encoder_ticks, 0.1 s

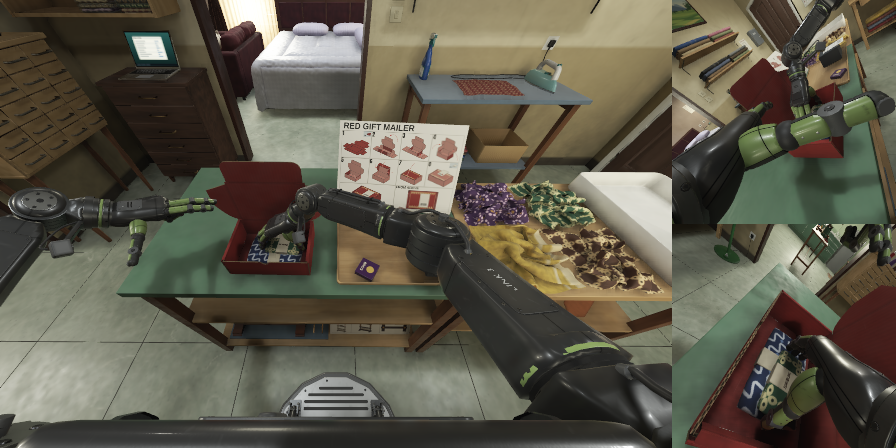R joints 69 -4 -86 53 91 -50 -38, 501 165 835, 1 0 -100, 7 100 0, 96, tips 14 -12 123, 21 111 120, 4 110 123, -13 109 120, -28 104 102. L joints 17 67 -7 86 117 -71 -65, 458 388 960, 17 -28 -95, -48 81 -33, 96, tips 122 -2 33, 27 -144 97, 5 -153 102, -10 -40 66, -21 -39 59. Torso joints 436. Base. Head 0 49. Camera 101 4 1402, 66 0 -75, 0 -100 0
2832,2001,1066,2648,3088,1483,1620,96,14,-12,123,21,111,120,4,110,123,-13,109,120,-28,104,102,2236,2811,1964,3028,3374,1243,1303,96,122,-2,33,27,-144,97,5,-153,102,-10,-40,66,-21,-39,59,436,0,0,2048,2048,2603

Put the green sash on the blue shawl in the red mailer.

2832,2001,1066,2649,3088,1483,1620,96,14,-13,123,21,112,119,4,111,122,-13,110,119,-28,105,101,2236,2811,1964,3028,3375,1243,1303,96,122,0,32,27,-144,96,4,-153,102,-10,-39,66,-21,-38,59,436,0,0,2048,2048,2603
